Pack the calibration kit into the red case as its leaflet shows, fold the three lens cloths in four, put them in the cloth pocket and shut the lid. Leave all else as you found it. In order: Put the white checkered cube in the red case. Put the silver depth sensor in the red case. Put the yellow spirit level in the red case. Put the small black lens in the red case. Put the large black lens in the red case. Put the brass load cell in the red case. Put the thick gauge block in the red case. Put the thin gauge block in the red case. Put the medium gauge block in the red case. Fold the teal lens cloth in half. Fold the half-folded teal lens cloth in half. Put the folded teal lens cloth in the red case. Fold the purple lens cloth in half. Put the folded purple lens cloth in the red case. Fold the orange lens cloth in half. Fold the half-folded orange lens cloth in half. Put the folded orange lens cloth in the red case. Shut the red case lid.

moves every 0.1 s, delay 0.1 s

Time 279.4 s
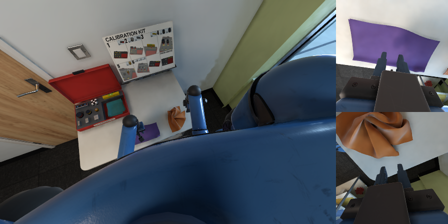C566 R534698343499600500491500600028e543651264 L448703300500600500593500536028e442651221 E478566

hold
L500504500500500500532
L501508500
L501513500
L501516499500501500500
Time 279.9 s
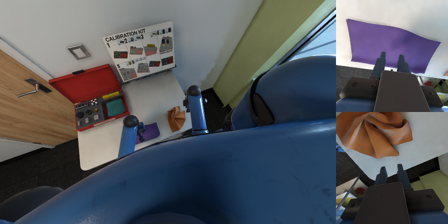C566 R534698343499600500491500600028e543651264 L449707300500600500593500536046e442651221 E478566

L501517500
L502517500500501500500
L502513500
L501509500
L500505500
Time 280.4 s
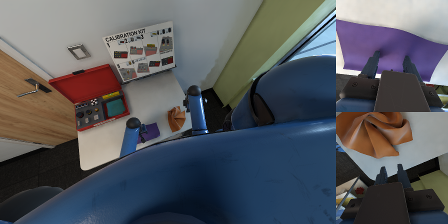C566 R534698343499600500491500600028e543651264 L449715300500600499594500534060e442651221 E478566

hold
hold
hold
L500501500
hold
L500501500
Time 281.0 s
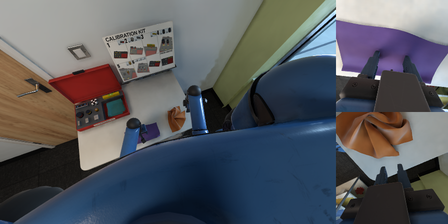C566 R534698343499600500491500600028e543651264 L449716300500600500594500535060e442651221 E478566

L500502500
hold
L500502500
hold
hold
hold
L500502500500500500497
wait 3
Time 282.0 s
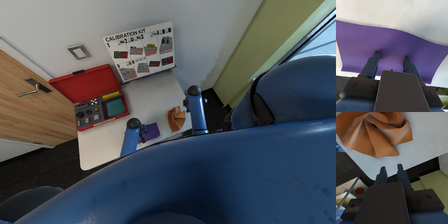C566 R534698343499600500491500600028e543651265 L449716300500600500594500535059e442651221 E478566

L500502499500500500497
hold
L500502499500500500497
hold
L500503499500500500497
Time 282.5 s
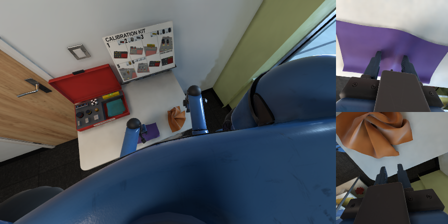C566 R534698343499600500491500600028e543651264 L449716300500600500594500535052e442651221 E478566

hold
L500502499500500500497
hold
L500502500499500500497
hold
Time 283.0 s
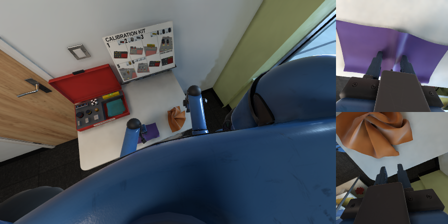C566 R534698343499600500491500600028e543651264 L449716300500600500594500535044e442651221 E478566

L500502500500500500497
hold
L499503499500500500497
hold
L499502499500500500497
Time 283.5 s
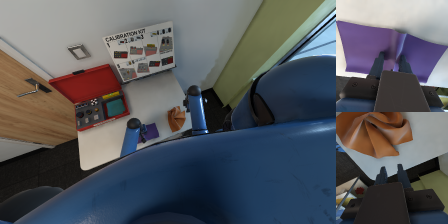C566 R534698343499600500491500600028e543651264 L449716301500600500594500535038e442651221 E478566

hold
L500502500500500500497
L500503499
L500503499500500500497
hold
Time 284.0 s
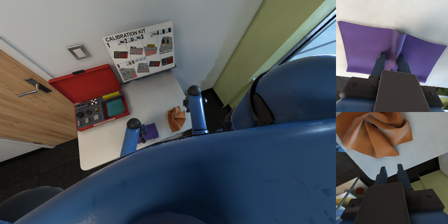C566 R534698343499600500491500600028e543651264 L449716300500600500594500535030e442651221 E478566

L500502500499500500497
hold
L500503500500500500497
hold
L499502499500500500497
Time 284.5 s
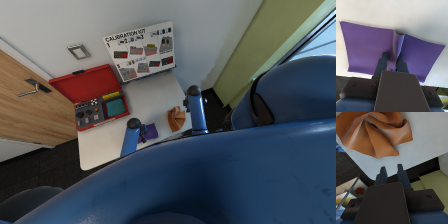C566 R534698343499600500491500600028e543651264 L449716301500600500594500535025e442651221 E478566

hold
L500502499500500500497
L500503499
L500503499500501500497
hold
